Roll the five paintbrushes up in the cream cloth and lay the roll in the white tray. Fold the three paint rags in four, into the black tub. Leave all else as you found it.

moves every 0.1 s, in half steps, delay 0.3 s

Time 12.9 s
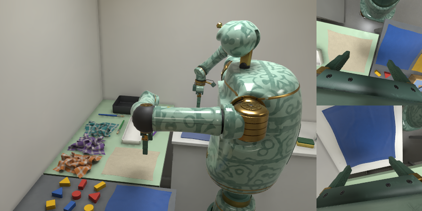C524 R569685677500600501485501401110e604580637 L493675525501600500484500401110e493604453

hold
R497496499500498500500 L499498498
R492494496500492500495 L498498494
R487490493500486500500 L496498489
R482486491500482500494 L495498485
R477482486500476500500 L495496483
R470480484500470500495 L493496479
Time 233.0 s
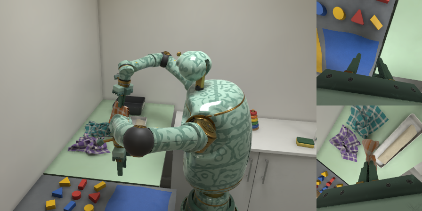C524 R451665615483598500569512572003e516611664 L466691500500600500515500599047e488613434

R485492612496532514500e545516530
R485492612495530512500e544516526
R484490610494530514500e538516522
R483492612494532514500
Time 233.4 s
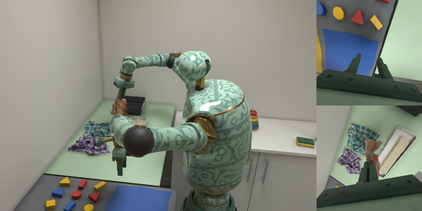C524 R447663639473596501582522553003e526616673 L466691500500600500515500599047e488613434

R485492612496532514500
R485494612496530514500
R484496610494528514500
R485502612492524513500
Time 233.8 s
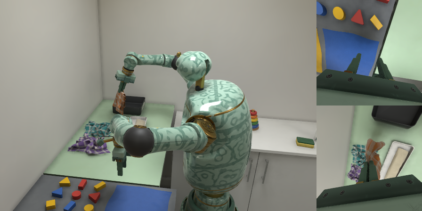C524 R444662659466594503588531536003e532619676 L466691500500600500515500599047e488613434

R485504612492522513500
R486506609493520511500
R485506605493520511500
R486506597493518511500
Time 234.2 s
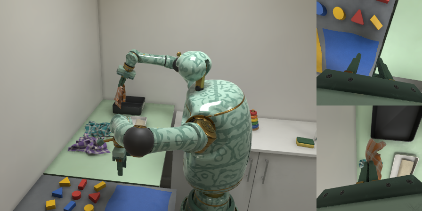C524 R441662683458591506590540516003e535622678 L466691500500600500515500599047e488613434

R487504586495516510500
R489504573497512509500
R489502558496510508500
R492502542497508505500
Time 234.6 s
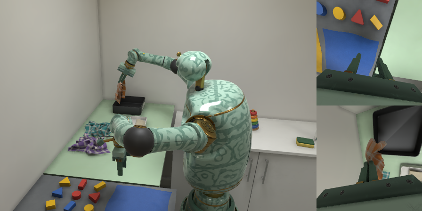C524 R438664705453588506588547501003e531625677 L466691500500600500515500599047e488613434

R494500527499506503500
R496498514
R497498503
hold
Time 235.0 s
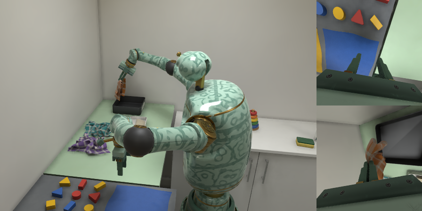C524 R437665719449586507586551492003e523626673 L466691500500600500515500599047e488613434

hold
hold
hold
R502508499
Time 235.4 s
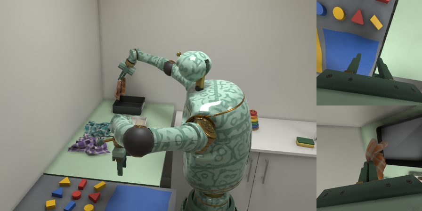C524 R436665721449586508585552491003e521626672 L466691500500600500515500599047e488613434

R502518499
R503530501498502501500
R503538501
R503550501
R503558501
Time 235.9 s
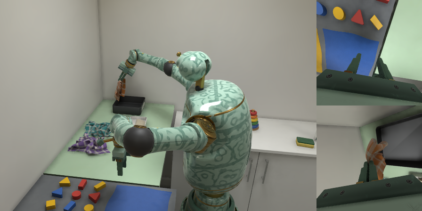C524 R436667720449586508585551491003e521627672 L466691500500600500515500599047e488613434

R506562500499500498500
R513560502
R523556499499500496500e520514510
R533552498498500494500
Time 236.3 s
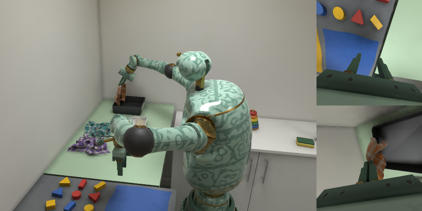C524 R436677721449586508585551490003e523632674 L466691500500600500515500599047e488613434

R542546495
R548542493499500496500
R546534494499500496500
R538526494
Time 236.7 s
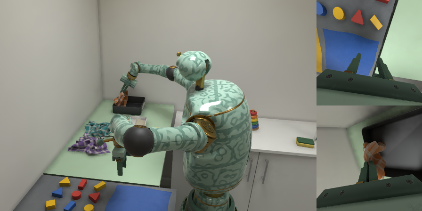C524 R441690721452587507587548490003e529637677 L466691500500600500515500599047e488613434

R530520495
R522514497499500498500
R512508498
hold
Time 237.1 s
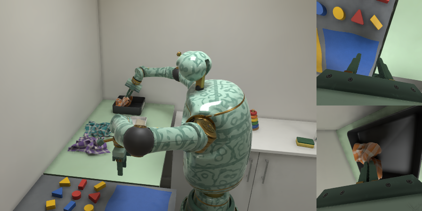C524 R449697720454588507588547490003e536638680 L466691500500600500515500599047e488613434

hold
hold
hold
R506502498499500498500
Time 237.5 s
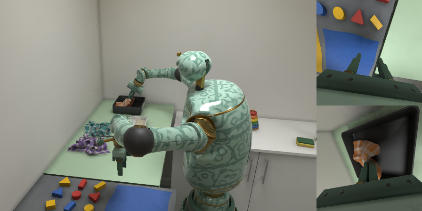C524 R452699719454589507588546490003e539638681 L466691500500600500515500599047e488613434

R510506499
R516512499499500496500
R522518497498498494500
R528524495498498494500
R530528497498500492500
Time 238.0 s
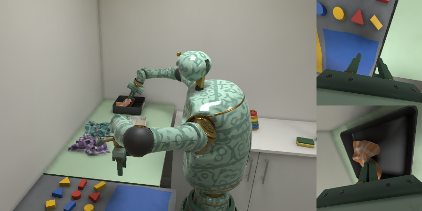C524 R453700719455589507589545490003e540638681 L466691500500600500515500599047e488613434

R530532497500500492500
R526534496500500492500
R520530498498500494500
R516528497498500494500
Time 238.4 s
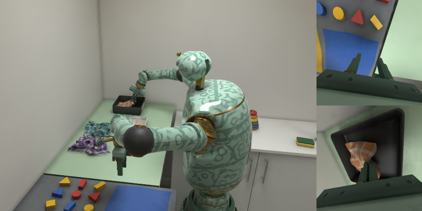C524 R458705719459591506590541490003e542639681 L466691500500600500515500599047e488613434

R512520498
R508514498501500497500
R504508499
R502502499
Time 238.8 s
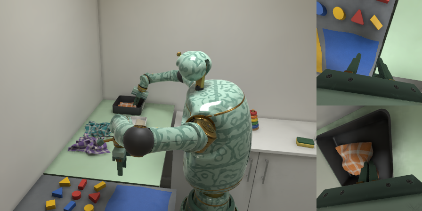C524 R463711718463593505592537490003e543641681 L466691500500600500515500599047e488613434

hold
hold
R500498500500500500513
R498498501
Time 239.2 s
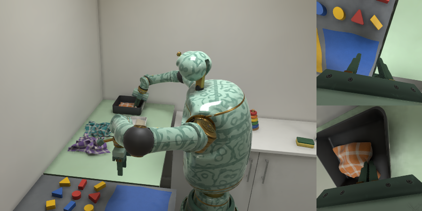C524 R464713718464593505593536490003e543641681 L466691500500600500515500599047e488613434

R494496500500500500529
R489496499
R490494501
R496492501
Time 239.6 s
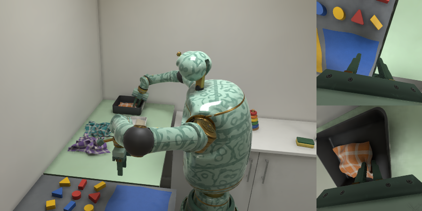C524 R463713718464593505593536490030e543641681 L466691500500600500515500599047e488613434

R500488500
R506480498
R510470499
R513460500
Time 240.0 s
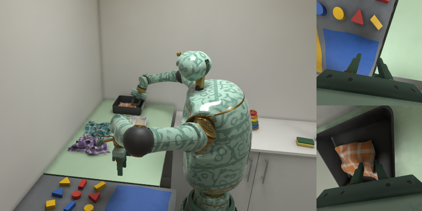C524 R462712718464593505593536490032e541641681 L466691500500600500515500599047e488613434

R512450498
R510438497
R510430497
R507432489
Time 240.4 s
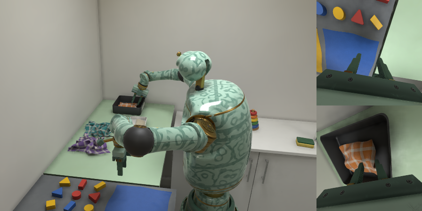C524 R463705718464593505593536490032e545639682 L466691500500600500515500599047e488613434

R505438484
R504450480
R505464482
R505480488
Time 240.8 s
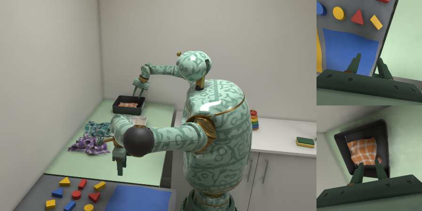C524 R465692716464593505593536490032e549636683 L466691500500600500515500599047e488613434

hold
hold
hold
hold
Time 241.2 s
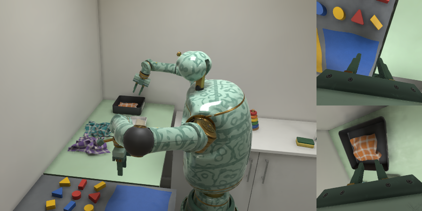C524 R466685713464593505593536490032e552635683 L466691500500600500515500599047e488613434

R500498494499496498500 L500498506500498500500
R500498485501492497503 L496498514500496500500
R497496476503488497500 L493500523500494500500
R497496470505486496500 L489500531500492500500
R496494461505482494500 L485498538500490500500
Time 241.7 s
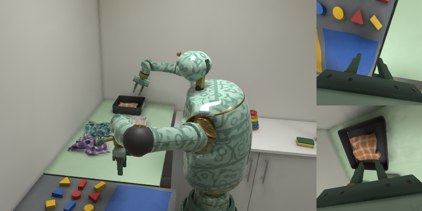C524 R466685712465594504593535492034e552635683 L466691501500600500514500599047e488613434

R496494455505476494500 L485498545500488500497
R495492445506472494500 L482498556501486502500
R495492439508468491503 L478500564503484501500
R494492435508466491500e487486500 L477498566502484499500
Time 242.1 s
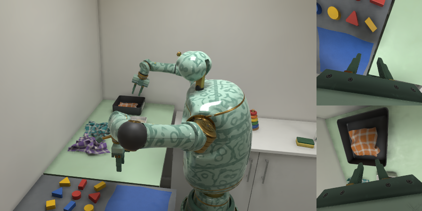C524 R465685704468595503595532506035e551634683 L463691509500600499506501600046e482612442

R495492437508466491500 L477498566500484500500
R495492437508468491500 L479498565501484502500
R494494435507468489500 L477500566501482502500
R495492437507468489500 L476500564502482499500
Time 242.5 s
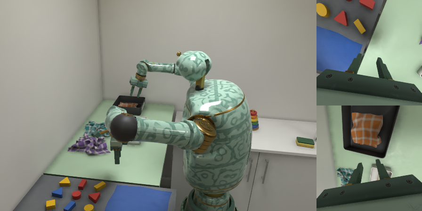C524 R463683693472596502593526527038e550633683 L459691521501600500496500600044e476612452

R495492437508466491500 L476500564502484499497
R495494439508466491500 L479502561501484502500
R495496437506466492503 L479504561501484502500
R495500437503466491500 L481508559501484502500
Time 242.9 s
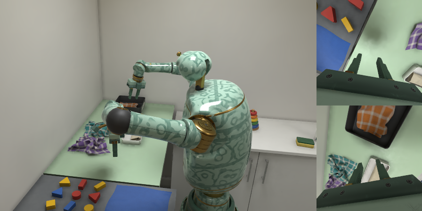C524 R462682678479598502583516553038e545631682 L453691536501600500482500598042e469614469

R495502439503466491500 L481514554501484502500
R496504440502466493500 L481516552501484502500
R496504440502466493500 L483518552502484499500
R496506440502466493500 L484518549502486499500
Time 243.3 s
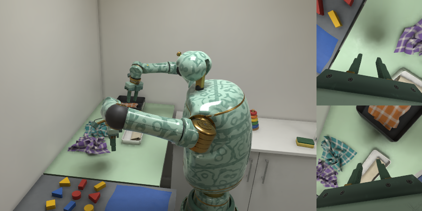C524 R461682666484599502571510570041e541629680 L449693547500600500472501596041e467616478

R496506440501466491503e469484487 L483520547501486502500
R496506440500466492500 L483522547501486502500
R497504442500466494500 L484520549501484502500
R497506442502466493500 L484522549501484502500
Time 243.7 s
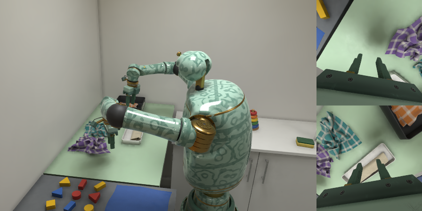C524 R460683652490599501549504587041e532627678 L445697559501600500461500592041e466621492

R497506444502466493500 L481520548501486502500
R498506446502470493500 L484518543501488502500
R498504453500474494500 L487516538501488502500
R499504463501478496500 L489514531501490502500
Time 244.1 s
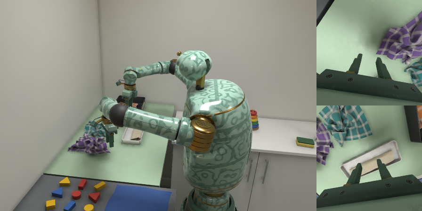C524 R459684642495600500529502596044e527625675 L442701569500600500452500588041e466625501

R499502469501482496500 L491510526500492500500
R499502477501486496500 L493506519500494500500
R499500484499490498500 L496504514501496502500
R500500492
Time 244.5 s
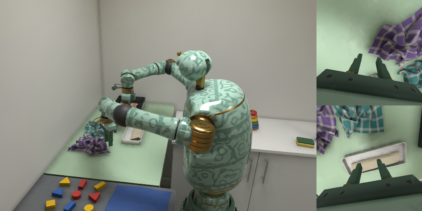C524 R458686633499600500511500599044e520624671 L439705576500600500445500583041e469630511

R501498496500498500500 L501500502
hold
hold
L499508503502502499488
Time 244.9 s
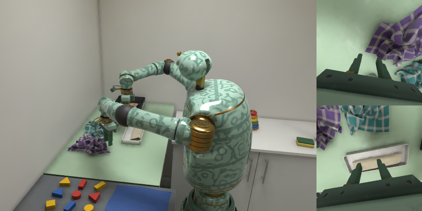C524 R458686630500600500505500600044e517624669 L439706579500600500443500582041e470632515

L497516505502504499485
L497524503
L496528501
L498532501
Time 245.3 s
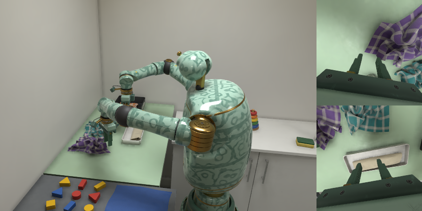C524 R458686630500600500505500600044e517623669 L438708579500600501444500583026e470634516

L499530498
L500526500
L500522500500500500507
L499514503
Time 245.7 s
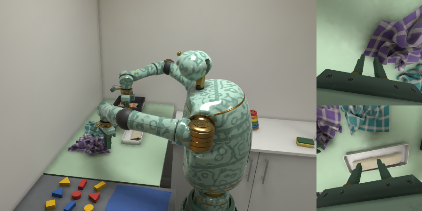C524 R458686630500600500505500600044e517624669 L438713580500600501444500583026e471637517

L497508505500500500507
L495502506
L498500507
L499500504
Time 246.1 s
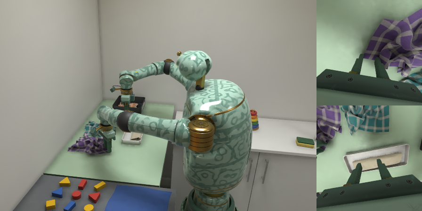C524 R458686630500600500505500600044e517624669 L437717580500600500444500583040e471641518

hold
hold
hold
L500500500
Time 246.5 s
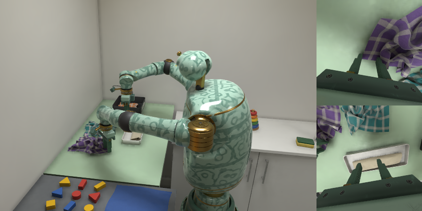C524 R458686630500600500505500600044e517623669 L437718581500600500444500583040e472642521

L500502500
L502504499
L502506499
L500506500
L500506500
hold
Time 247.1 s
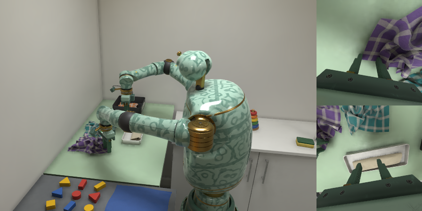C524 R458686630500600500505500600044e517623669 L437719581500600501444500583040e473643521

hold
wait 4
L501506497500500500494
L503506497
L503506495500500500495
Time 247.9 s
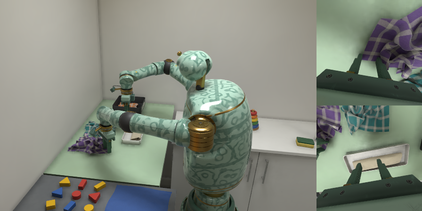C524 R458686630500600500505500600044e517624669 L437719581500600500444500583040e473643521

L505506494
L505506494500500500496
L505506494
L505506494499500498495
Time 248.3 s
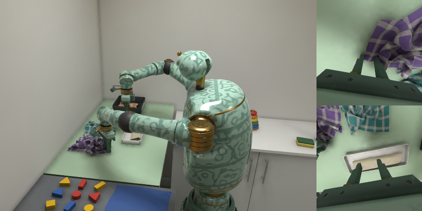C524 R458686630500600500505500600044e517624669 L437719581500600501444500583030e472642520

L505508494
L505508494500500500496
L506506492
L506506492499500498495
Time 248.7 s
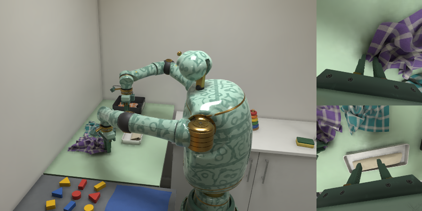C524 R458686630500600500505500600044e517624669 L437719580500600501444500583022e472642519

L505508494
L505508494500500500496
L506506494
L506506494497500499497
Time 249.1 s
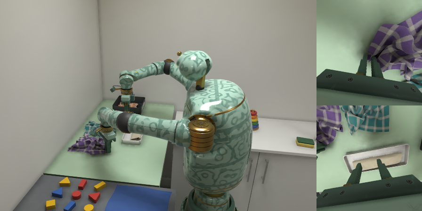C524 R458686630500600500505500600044e517624669 L438719579500600501444500583013e471641517

L504506492
L504506492
L504508492
L505506494
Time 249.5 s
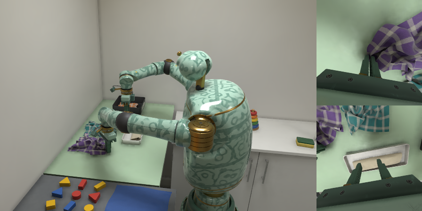C524 R458686630500600500505500600044e517624669 L439719578500600500444500583005e470641516

hold
hold
hold
hold
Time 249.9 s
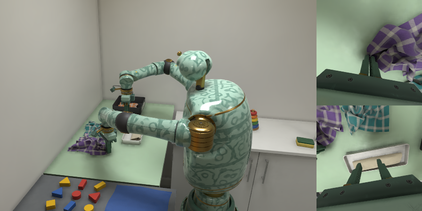C524 R458686630500600500505500600044e517624669 L439719577500600500444500583005e470640515

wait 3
L502502499500500500497
L503506497
hold
hold
L502504499
hold
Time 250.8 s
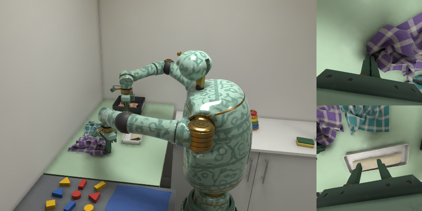C524 R458686630500600500505500600044e517624669 L439719577500600500444499583002e470640515

hold
R499500498 L506498492500502500500
R498502494500498500500 L512490484
R497504490 L517482476499504498500
R496506489499496503500 L523476468499506498500
R497508482499494503500 L529474457499506498500
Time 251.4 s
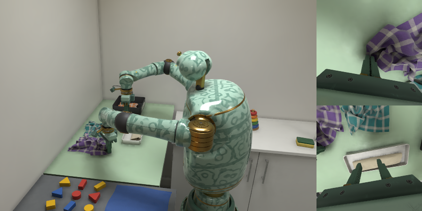C524 R457686630500600500505500600044e517624669 L440719576500600500445500583002e469640514

R495510477500492500500 L534478447499508498500
R493510471500492500500 L538484442499508498500
R493510471500492500500 L539492437499508498500
R495510470500492500500 L539496437499508498500
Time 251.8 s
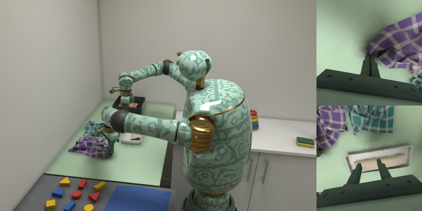C524 R457688627500600500501500600044e516624668 L445714569500600500448500585002e466634505

R494512468500490500500 L539496437500508500500
R494512468500490500500 L539498437500508500500
R494512468500490500500 L541498437499508498500
R494512466500492500500 L540498435497508499500
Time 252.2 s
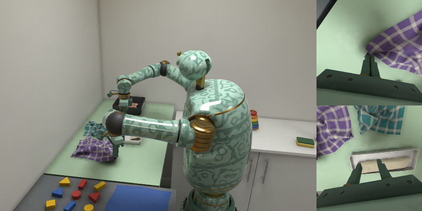C524 R455690620500600500495500600044e511625665 L452712556500600500453500588002e464629491

R494512468500492500500 L538498435497510499500
R494512468499490503500 L539498437499510498500
R494510468499490503500 L540498439499508498500
R495510470500492500500 L535498445500506500500
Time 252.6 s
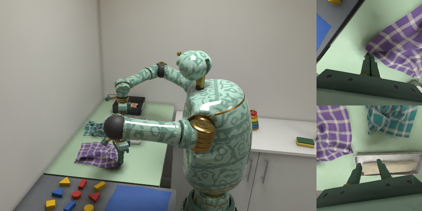C524 R453693614500600500488500599044e507626661 L460712543500600500459500591002e465626478

R495508477500494500500 L529498453498506501500
R497506484500496500500 L523500466
R499502490500496500500 L516498478499504498500
R500502494 L509498489
